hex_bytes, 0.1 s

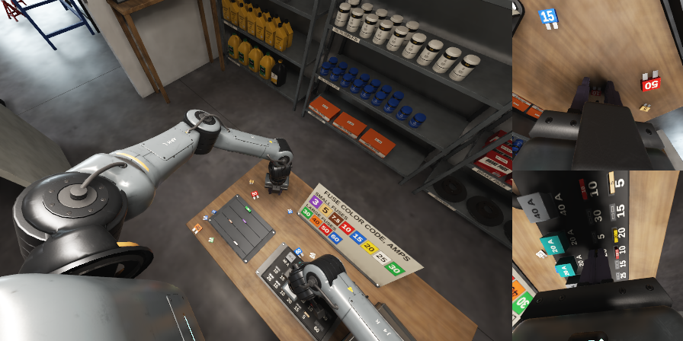R 125 830 11, -1 100 1, -71 0 -70, 4. L 86 881 380, 0 100 0, -99 0 13, 31. Base. Camera 893, 0 88 48, 100 0 0

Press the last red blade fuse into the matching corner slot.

7E680180A800800800FFF800800800800800800AC6800800800
